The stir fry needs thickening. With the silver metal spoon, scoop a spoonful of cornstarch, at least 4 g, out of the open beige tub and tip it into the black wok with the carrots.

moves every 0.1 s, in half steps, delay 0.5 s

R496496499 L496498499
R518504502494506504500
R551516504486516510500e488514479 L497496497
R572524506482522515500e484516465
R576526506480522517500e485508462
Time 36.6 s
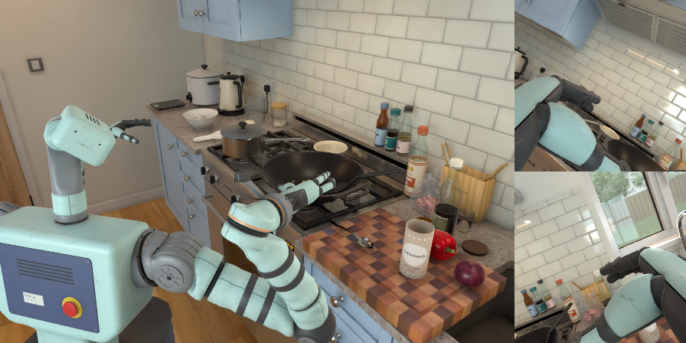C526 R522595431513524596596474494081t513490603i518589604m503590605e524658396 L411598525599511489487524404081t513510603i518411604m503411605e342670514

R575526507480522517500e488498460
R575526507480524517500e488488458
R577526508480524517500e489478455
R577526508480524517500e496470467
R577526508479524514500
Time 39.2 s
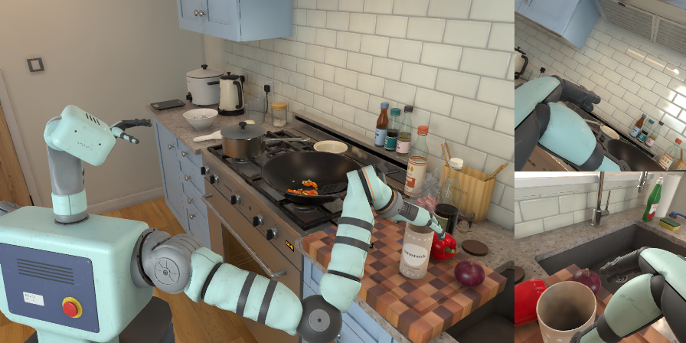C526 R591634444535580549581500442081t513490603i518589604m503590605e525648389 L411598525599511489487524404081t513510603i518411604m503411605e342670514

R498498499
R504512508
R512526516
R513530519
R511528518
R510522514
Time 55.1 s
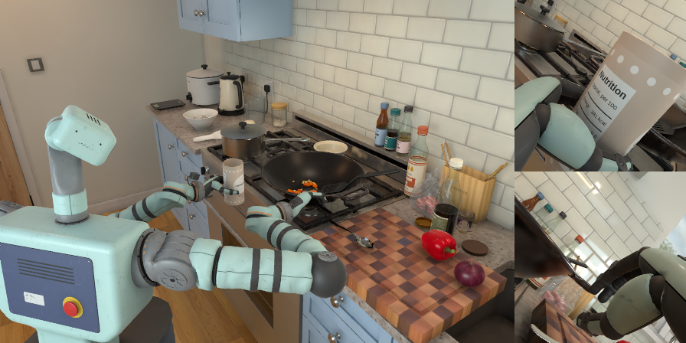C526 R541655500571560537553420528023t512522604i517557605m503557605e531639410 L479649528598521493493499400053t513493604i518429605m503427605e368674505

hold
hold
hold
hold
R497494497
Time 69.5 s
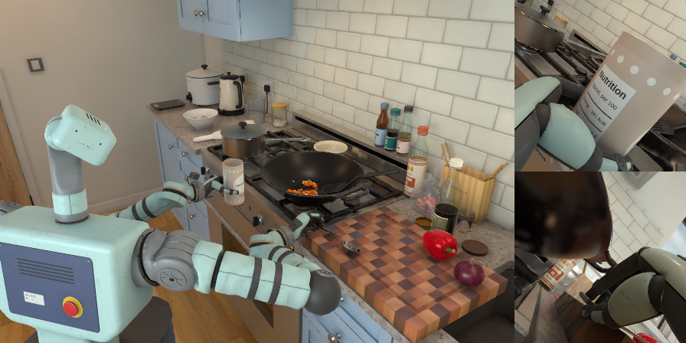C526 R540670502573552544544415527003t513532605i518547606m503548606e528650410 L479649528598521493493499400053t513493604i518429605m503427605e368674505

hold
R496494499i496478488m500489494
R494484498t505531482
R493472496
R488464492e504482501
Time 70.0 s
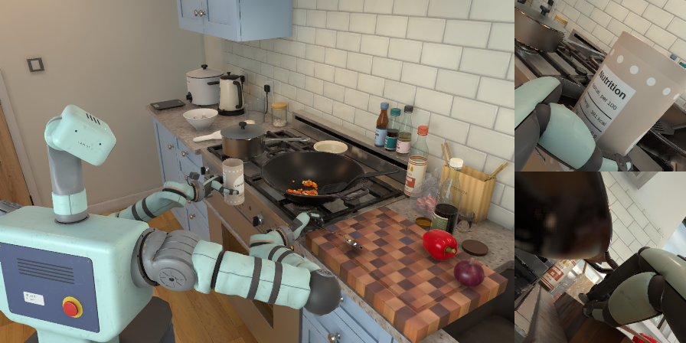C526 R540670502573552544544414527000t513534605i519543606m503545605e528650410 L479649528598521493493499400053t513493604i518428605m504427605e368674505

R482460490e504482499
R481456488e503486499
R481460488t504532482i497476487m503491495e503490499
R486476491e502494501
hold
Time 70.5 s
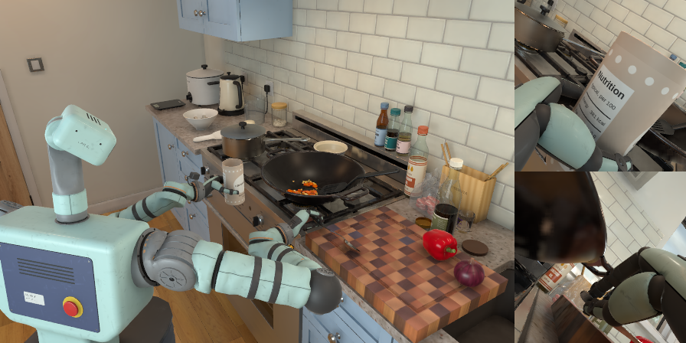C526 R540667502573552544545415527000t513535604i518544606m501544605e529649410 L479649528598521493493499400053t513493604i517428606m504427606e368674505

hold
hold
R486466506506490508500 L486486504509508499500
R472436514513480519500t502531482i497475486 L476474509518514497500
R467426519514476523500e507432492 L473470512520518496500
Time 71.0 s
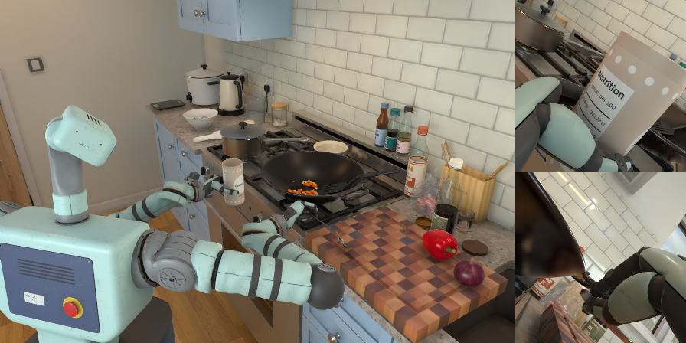C526 R536659500573552544545415527000t514536604i518545606m502544605e529646409 L479649528598521493493499400053t513493604i517428606m504427606e369674505

R469426519514476523500e505424491 L473472512523518495500
R472426522514474521500 L473472512522518497500e455464534
R473430525514474521500 L475472513520518496500e456456532
R476430524514474521500 L475470511520518496500
R476436524515472519500 L475472511520518496500
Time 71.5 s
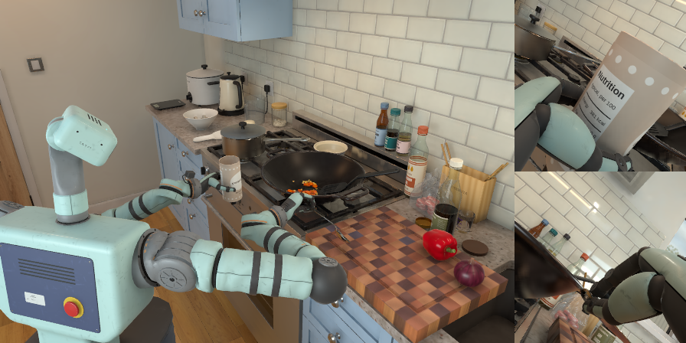C526 R532651502564556554550417526000t514536604i518545606m503544605e530641408 L476646529597521488486508401053t513493604i517428606m504427606e365672508

R474436523515472519500 L475470513522518497500
R474436521515472518500 L475472513522518497500
R473438519516470516500 L475472511520518496500
R470440515515470518500 L475470511520518496500
R469442511516470516500 L475470511521518499500
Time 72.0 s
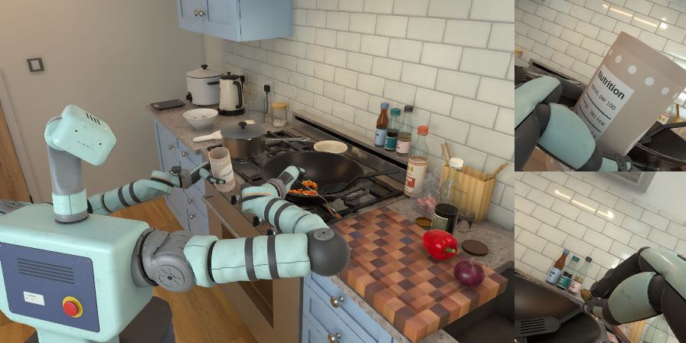C526 R524632510535558574560426529000t514536604i518545606m503544605e530621405 L470639532595521476471528409053t513493604i517428606m504427606e353662517

R468444509515470513500 L477472512521516500500
R467446506514470515500 L484472512520514504500
R468448502515470513500e499500502 L491472510520512509500
R467452498515468513500 L499472508518510514500
R466456495515468513500 L504472508519508519500
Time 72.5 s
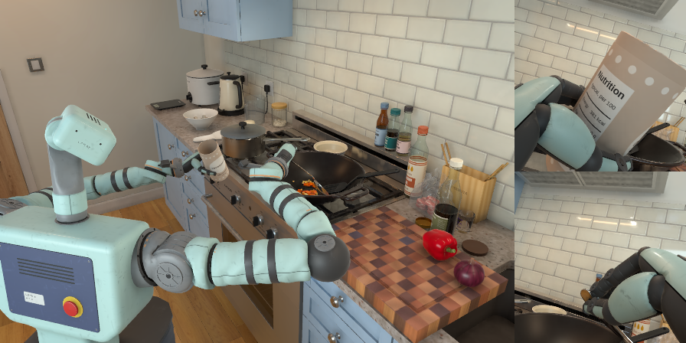C526 R516616517503550587563432537000t514536604i518545606m503544605e529622403 L463632536590524464457547423053t513493604i517428606m504427606e343649523

R467458491517468512500 L504472508519508519500
R464460488516468509500 L503474509519508519500
R463460486516468509500 L503474509519506519500
R461460483516468509500 L504472508521506519500
R461460479515468507500 L504472508522506517500
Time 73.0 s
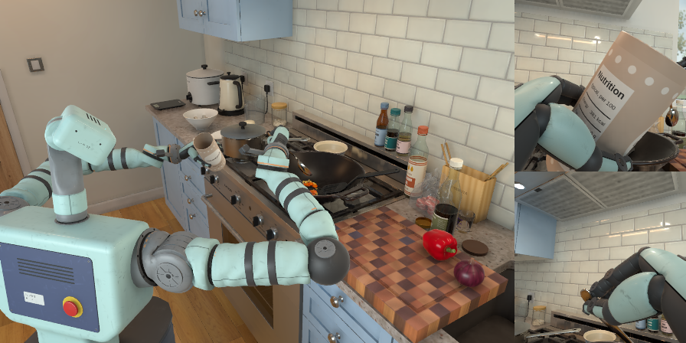C526 R506602518471536589560435546000t514536604i518545606m503544605e530624403 L461626539583538459444556438053t513493604i517428606m504427606e340627526

R461460473515466507500 L504472508520506517500
R460460468515466507500 L506474508519508519500
R459460464515466507500 L506474508519508519500
R458458459515466505500t502530483i497474486 L504474506519506519500
R457458457516466503500 L504476506520506517500
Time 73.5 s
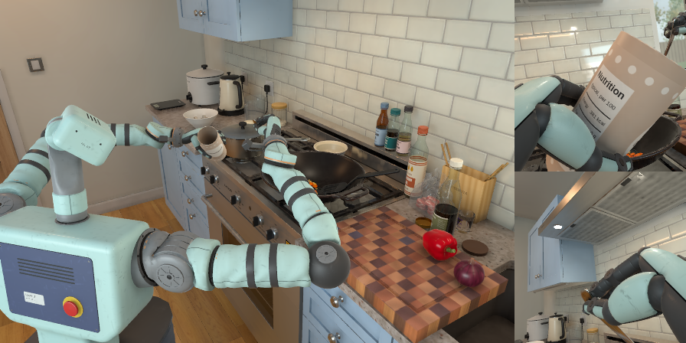C526 R496591515443520580551433553000t514536604i518545606m503544605e530627403 L463620542572559463431555454053t513493604i517428606m504427606e347602522

R456462454516466503500 L501482503513504511500
R456464454516466503500e504510514
R453466456516466503500e505510518
R453468456515466500500
R456472454515466499500 L496498499
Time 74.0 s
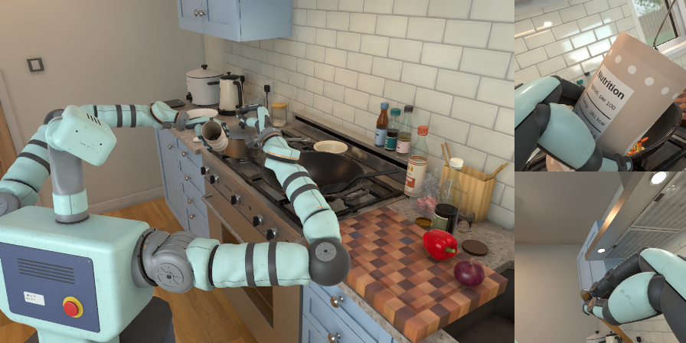C526 R484580506420506559537428558000t513536604i518545606m503544605e530624403 L465614545558576471419549469053t513493604i517428606m504427606e357588515

R457476452517466499500
R458478455516466501500
R463480459513468500500
R475486473509482499500
R489492488504494499500
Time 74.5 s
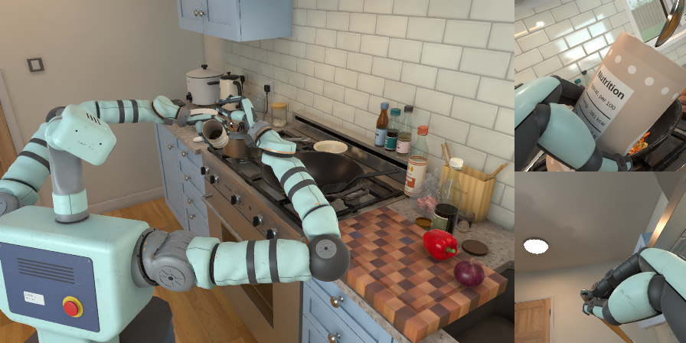C526 R472571493405498531520420556000t513536604i518545606m503544605e530624405 L465613546555579473417548471053t513493604i517428606m504427606e360586513

hold
R499498497
hold
Rt501530483i498474485 Lt502484499i500511499m499507499
R494498498
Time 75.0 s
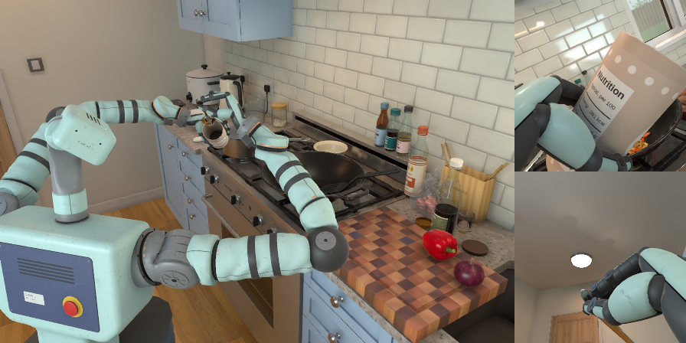C526 R463567483400496507507414550000t513536604i518545606m503544605e530623410 L465613546555579473417548471053t513493604i517428606m504427606e360586513

hold
R497498497
hold
hold
R495504503492504504500 L496486480t500483499
R494514513486508510500 L495476465
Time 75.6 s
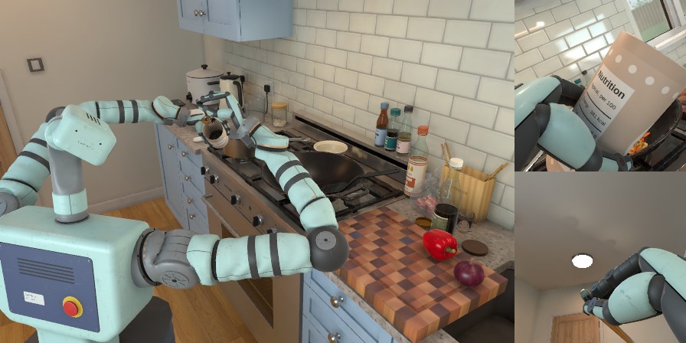C526 R463567483400496506507414550000t513536604i517545606m503544605e531623411 L465613546555579473417548471053t514493604i517429605m503427606e360586513

R494528532487506506500 L496480473
R496540551489502503500
R500544565487500500500
R499542567483500501500
R498538565481500500500 L496496499
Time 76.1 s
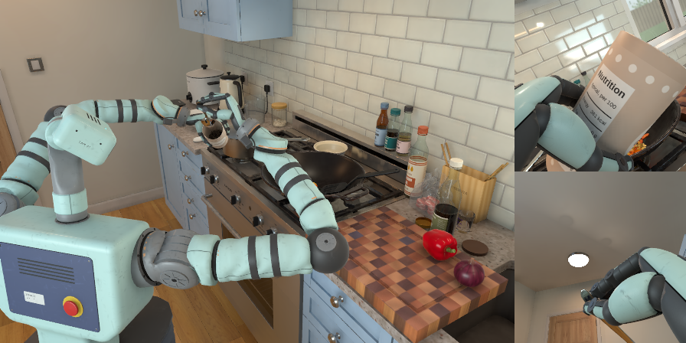C526 R463569484401494508510416553000t513536604i517545606m503544605e531624410 L465612543555579473417548471053t514493604i517429605m503427605e359585513

R497532560483500501500
R497528554487500500500
R499528550490500499500
R499524542
R499520529501502498500 L496496499502500501500t499483499m501506499
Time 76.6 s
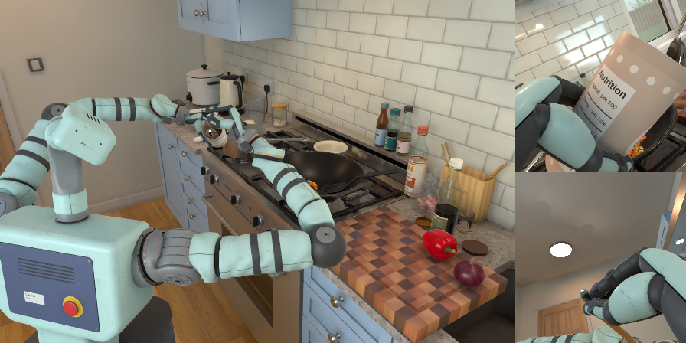C526 R463580500401492510513424564000t512536604i517545606m503544605e531627418 L465611542555579473417548471053t513493604i517429605m503427605e358583511

R498514512507502498500 L497494497508500501500
R497510497513502500500 L496490492515500499500
R497508484521502500500 L495484490521500499500
R497508478528500498500 L497480491525500500500
R497510476532500500500 L497478491528500498500
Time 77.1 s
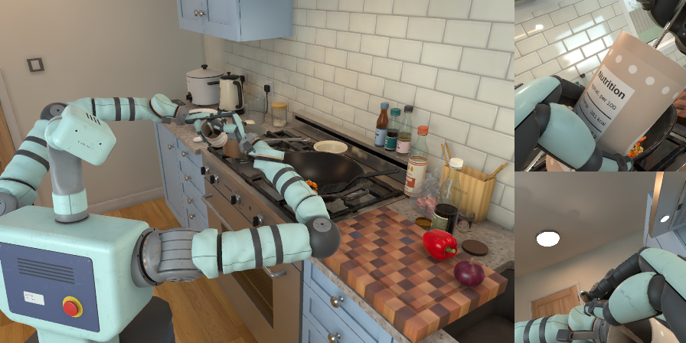C526 R464589514401492510513430571000t512536604i517544606m502545605e530629429 L465611541555579474417548471053t513493604i517429605m503427605e358583511

R497512478534500500500 L497478491532500500500t502483499
R496512480534498498500 L497476491532500500500
R495512482534498498500 L497474491532500500500
R495510484534500498500 L497474491532500498500
R496510486534500498500 L495474490532500498500
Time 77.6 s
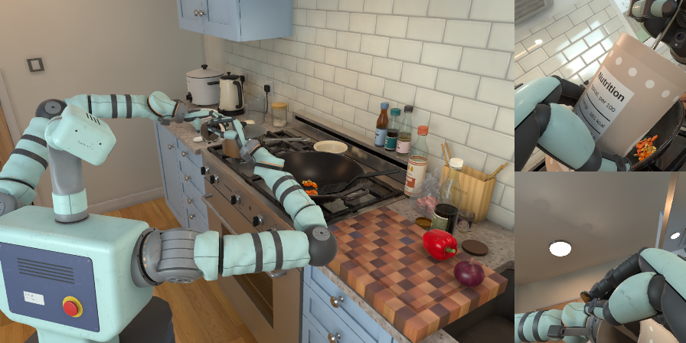C526 R464592512401491510513419557000t512536604i517544606m502545605e530637432 L465608540555583488417553480053t512493604i518429605m504427605e356580510

R497512489534498498500 L494472492532500500500
R496514492536500499500 L496474492532500500500
R496514494536500499500 L499476491532500500500
R496512499534500498500 L496476492532500500500t501482498i500511499m500507499
R497512501534500498500 L496476492530500499500
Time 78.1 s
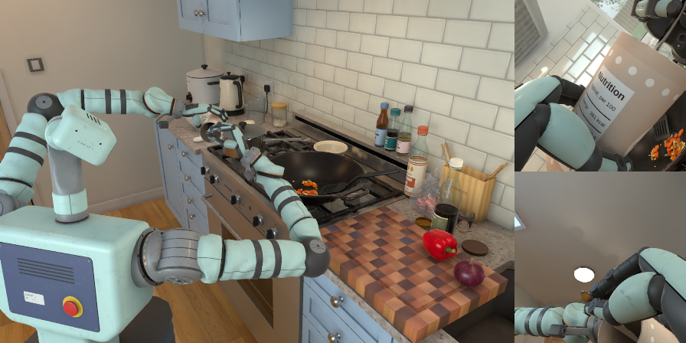C526 R464596508401489507512405527000t512536604i517544606m502545605e527648436 L465602539556582514418557497053t512493604i518429605m504427605e354574506

R497514503532498498500 L496476492530500499500
R496512505528498498500 L496482492526500498500
R496510505525500500500 L497486495520500498500
R497504501519500500500 L497490497513500500500
R497498497515500499500 L497494497504500501500
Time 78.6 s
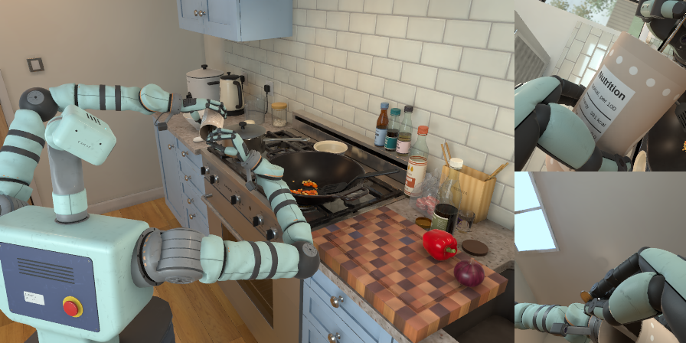C526 R464601507401489503511401494000t512536604i517544606m502545605e522655444 L465596539556574538418555514053t512493604i518429605m504427605e352570502

R497490491513502500500 L496496499494500500500
R496482486511502499500 L496494499487500500500
R497478484 L496494501483500501500
R495476482504500499500 L496494501479500500500
R495476475500502500500t503529484i498474485m502489494 L497496501473500500500
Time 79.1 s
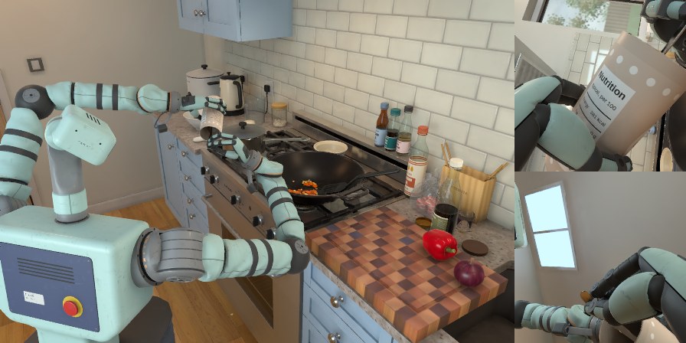C526 R464604508401489500511405471000t512536604i517544606m502545605e517659451 L465592538557565550418552525052t513493604i518429605m504427605e352567499

R495474469496502501500e510502482 L497496503470500501500
R498474461493500502500 L497498501470500501500
R498476455494500500500m498493496 L497500501473500500500
R494478446494500500500 L497498501477500499500
R495480437496500501500 L495498503481500500500
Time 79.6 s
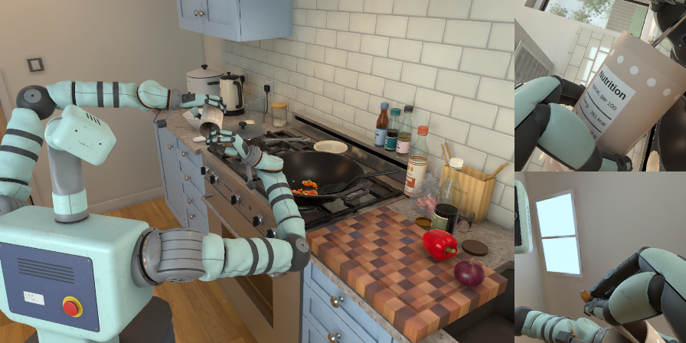C526 R463600504401489500510407465000t512536604i517544606m503545605e517657452 L464592538557572540418555516052t513493604i518429605m504427605e352568500

R495480431496498501500 L496498501485500501500
R496480429 L497498501487500500500
R495482431498500499500 L498500499490500499500
R496486434 L496500499492500499500
R495490437 L496502499
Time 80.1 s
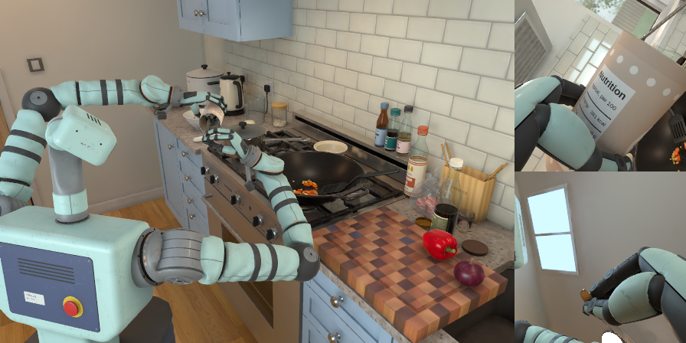C526 R463594492401489502510405471000t513535604i518544606m505544605e522657443 L465593539556580520418557502052t513493604i518429605m504427605e354570501

R494492448 L496502499498500499500
R495494469t503530484m500492496
hold
R498496499500498500500
R498496499
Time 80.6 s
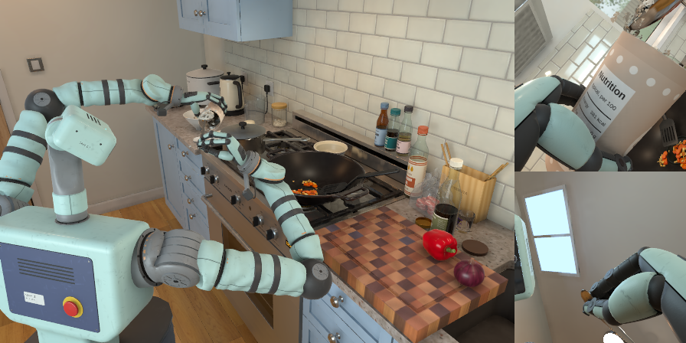C526 R463591474401489503510404474000t513535604i518544606m505544605e526656426 L465593539556582511418557496052t513493604i518429605m504427605e356571502

hold
hold
hold
hold
hold
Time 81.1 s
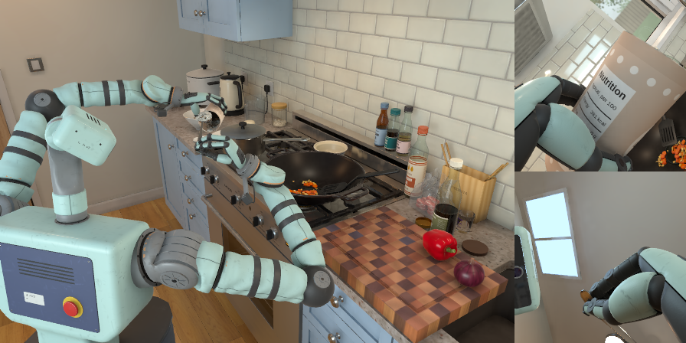C526 R463590469401489502510404474000t513535605i518544606m505544605e527656421 L465594540556582511418557496052t513493604i518429605m504427605e355571502

hold
hold
hold
Rt504530483i497473484
hold
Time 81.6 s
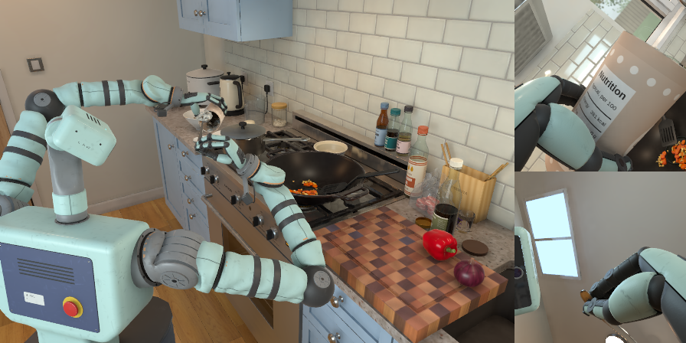C526 R463590469401489502510404474000t513535605i518544606m505544605e527656421 L465594539556582511418557496052t513493604i518429605m504427605e355571502

hold
hold
hold
hold
hold
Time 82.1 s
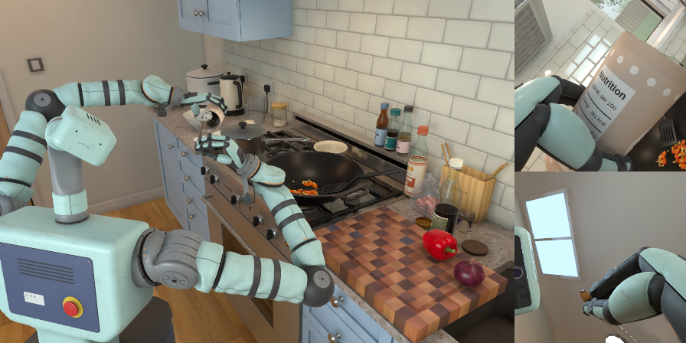C526 R463590469401489502510404474000t513535605i518544606m505544605e527656421 L465594539556582511418557496052t513493604i518429605m504427605e355571502

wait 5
R502492494497508501500 L504520495492500498500
R508488494495516503500 L513546494487500496500
R511486493492518504500 L514554494485500493500
R512486495492518504500 L515554492485500493500
R518496510493520502500 L515552492485500493500
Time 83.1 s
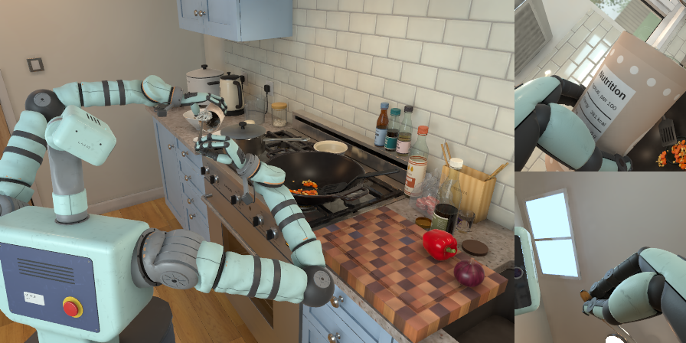C526 R463590469401489502510404474000t513535604i518544606m505544605e527656421 L465594539556582511418557496052t513493604i518429605m504427605e355571502

R523508526495520503500 L515552492485500493500
R530518543497522501500t505530483 L513552487483498493500
R534528557499524502500 L511548480482498492500
R537532562499524502500 L508544475482498492500
R537530560500524500500 L507542471482496492500
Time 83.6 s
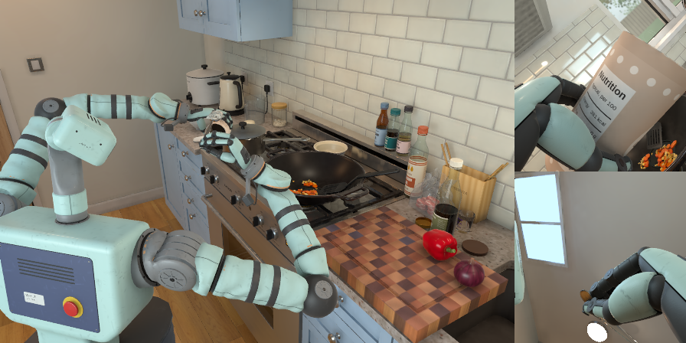C526 R466588469402487518509403479000t513535604i518544606m505544605e527655413 L469607538560580501420559488052t513493604i518429605m504427605e356578508

R537530560498526499500 L509540467482496490500
R537530560497526501500 L507538466482496490500
R537530560498524499500 L503534470480496491500
R537532560498524499500 L502528473480494491500
R537532562499526502500 L502522475482494492500
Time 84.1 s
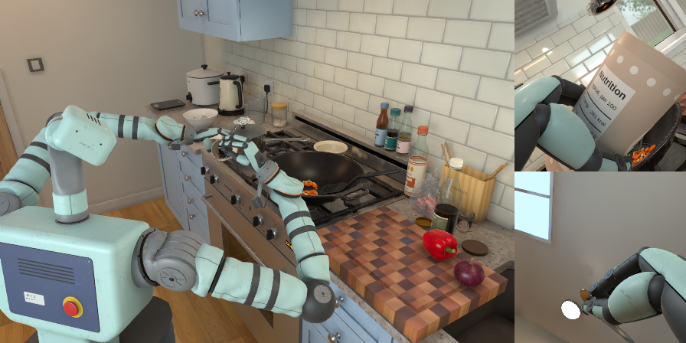C526 R477595484409486538507402479000t514535605i518544606m505544605e526658412 L473621533565575489425562477052t513493604i518429605m504427605e357591516

R537530562499526502500 L502518475482494492500
R537528560498526499500 L502518475482494490500e501552509
R535530560498526499500 L502516475482492490500e502552507
R533530559497524501500 L499514477482492492500e503554505
R533526555496522505500 L500512481482492492500
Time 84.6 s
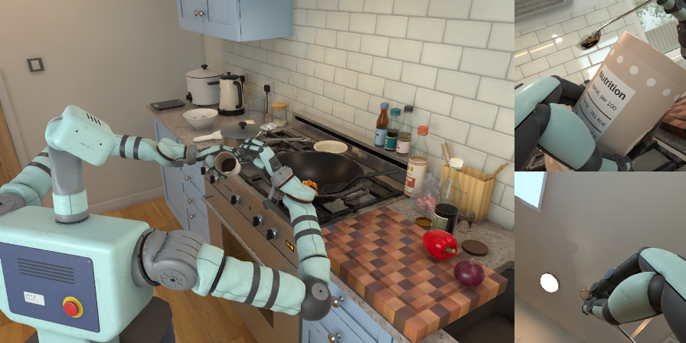C526 R488605502420486559502402480000t514535605i518544606m505544605e525661416 L476631525572567480432562461052t513493604i518429605m504427605e355607523

R526516544493518510500 L499508483482492492500
R517508531488514517500 L498506487482492492500
R509500518486510525500 L498504487482490492500
R505496510484508529500 L500504487483490494500
R504492508484506531500 L500504487483490494500
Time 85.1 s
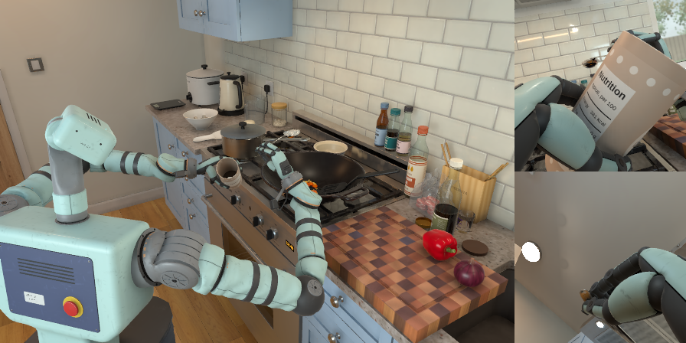C526 R500614520436486576500402481000t514535605i518544606m505544605e522666424 L477636519578557474440559446052t513493604i518429605m504427605e355621525

R505494510484506531500 L499502489482490492500
R505494510484506531500 L496502494483490493500
R505492510484506531500 L494504498483488494500
R505492510484506531500 L493502502483488494500
R507490511484506531500 L492502504483488494500e502524494
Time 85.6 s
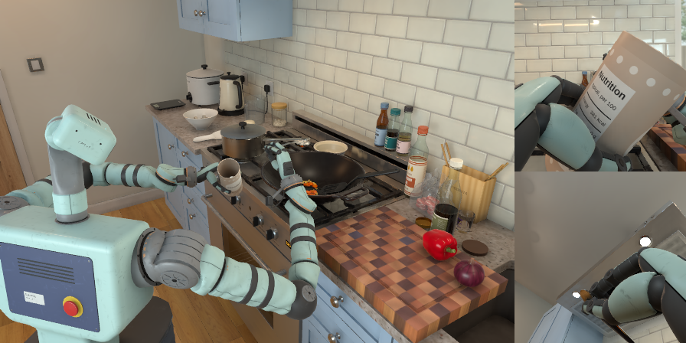C526 R505616528448484584519402493000t514535605i518544606m505544605e518671427 L478638515584547473449552431052t513493604i518429605m504427605e356633525

R513490513484506531500 L492502506483488494500
R520490517484504531500 L492500506483488494500
R525490521484506531500 L492502506483488494500
R527488519484506529500 L492502506484488497500
R529486520484506529500 L489502509484488497500
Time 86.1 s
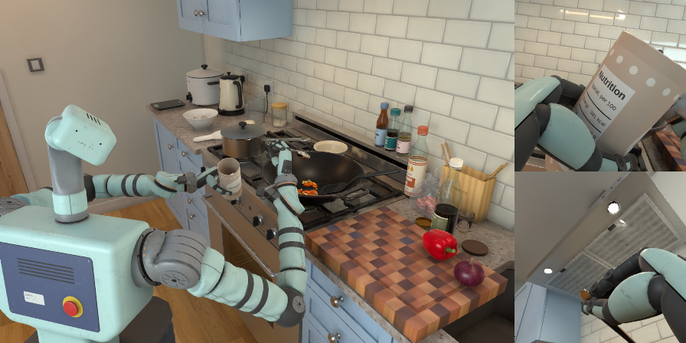C526 R507615531457483589547412506000t514535605i518544606m505544605e512680429 L477640515589537475460541418052t513493604i518429605m504427605e357644523

R529486520484506531500e478498550 L487504508483486494500e502538488
R529488520484506531500 L486506512483486494500e504548482
R531488521484506531500 L484508516484486497500e501540484
R531486521484506531500 L482508515484486499500e500530485
R529486520482506530500 L482510515484486499500e502536482
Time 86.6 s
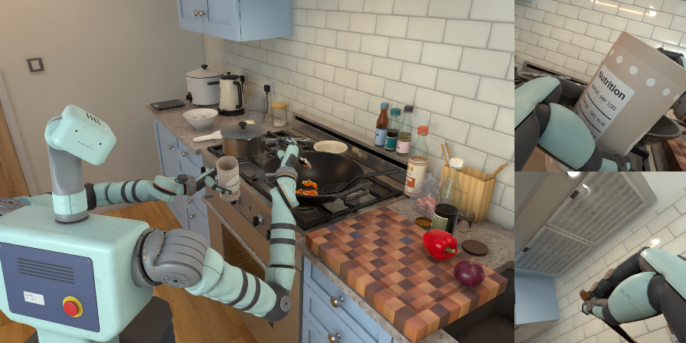C526 R515614537466487593571431516000t514535605i518544606m505544605e504685438 L476641518593530480471528409052t513493604i518429605m504427605e358650521

R529486520482506530500 L482510515484486497500e504544476
R529486520484508531500 L483508513484486497500e505540477
R529486522484508531500 L483508513484486497500e508538475
R527486519484506529500 L485508514486488498500e509538471
R515490511490504518500 L489502509490492497500e506524481
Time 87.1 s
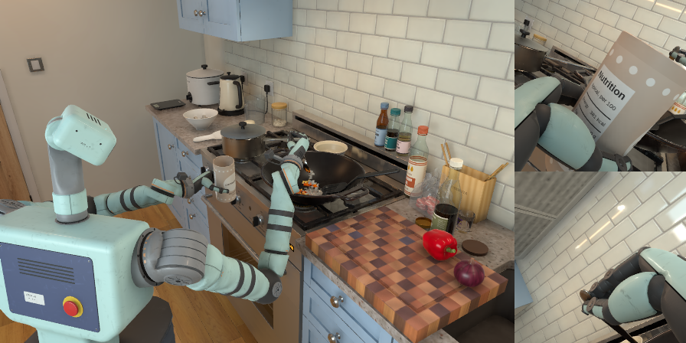C526 R524611543473492596588458521000t514535605i518544606m505544605e499682451 L472643523596525488484513402052t513493604i518429605m504427605e358660517

R504494501496502505500i497474485m499491495 Le502508494
hold
L499496497
hold
hold
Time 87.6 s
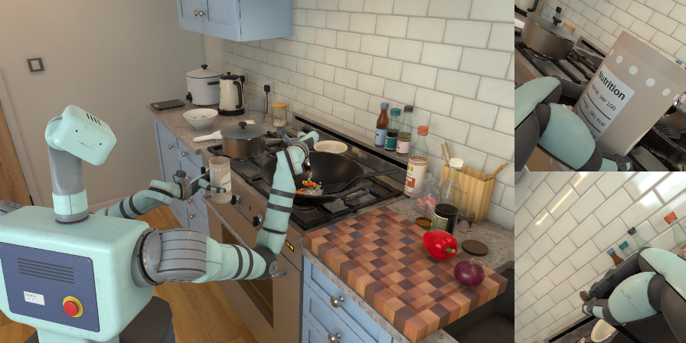C526 R533609549479500598597488521000t514535604i518544606m506545605e497674464 L468646527598522496496499400052t512493604i518429605m504427605e360672510

R497494497
hold
R497494497
hold
hold
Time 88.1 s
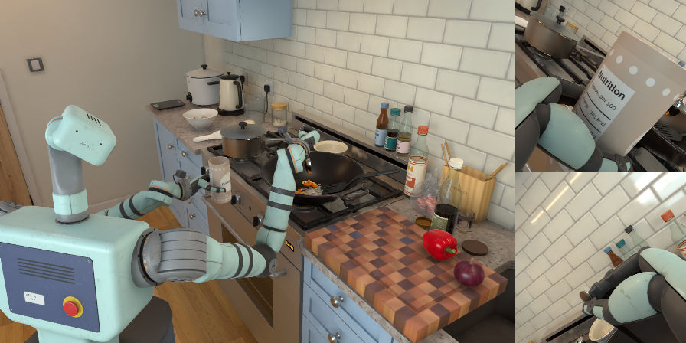C526 R533609549480501598597489520000t513535604i518544606m506545605e497672465 L468647527598521497497498400052t512493604i518429605m504427605e360673509

hold
R496496499
hold
hold
Rt506530484m498490495
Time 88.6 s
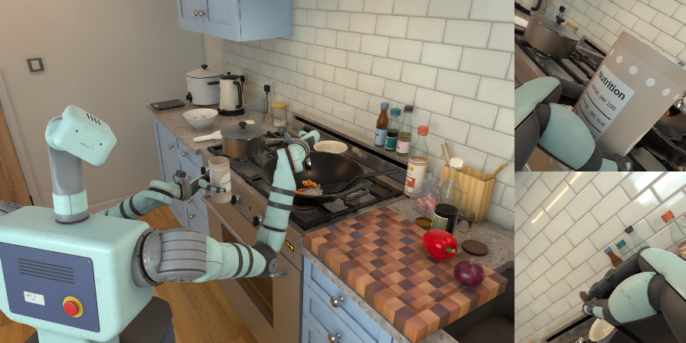C526 R533609549480501598597489520000t513535604i518544606m506545605e497672465 L468647527598521497497498400052t512493604i518429605m504427605e360673509

hold
hold
Rt506530483m501494497
Rt506531483m502496498
hold
